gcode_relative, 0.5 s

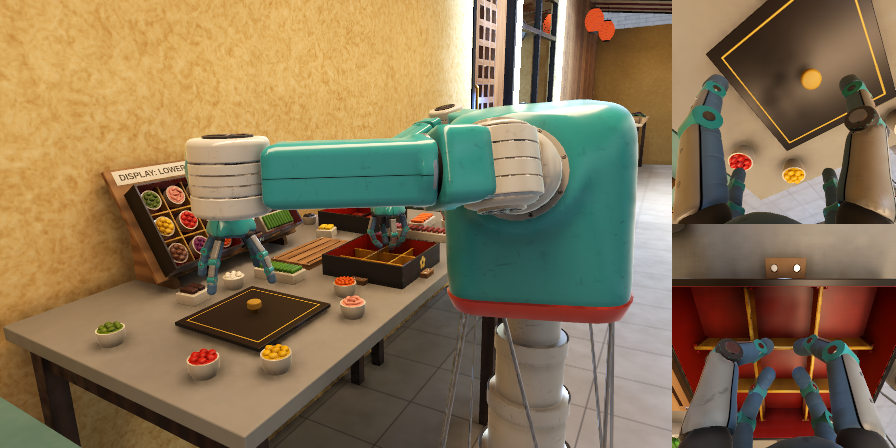R 343 -266 836, 0 0 -100, -55 84 0, 31, tips 0 -23 123, 22 0 123, 0 21 123, -22 0 123. L 502 178 893, 0 0 -100, 0 -100 0, 126, tips 0 73 123, 73 0 123, 0 -73 123, -73 0 123. Base. Camera 12 892 1188, 37 -90 -24, -93 -37 -4

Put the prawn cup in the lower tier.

T1 G91 G1 X-5.8 Y46.2 Z21.5 A0.0 B0.0 C8.2 S88.8
T1 M100 (thumb) 0.0 -19.9 0.2
T1 M100 (index) 20.4 0.0 0.1
T1 M100 (middle) 0.0 20.3 0.1
T1 M100 (ring) -19.2 0.0 0.1
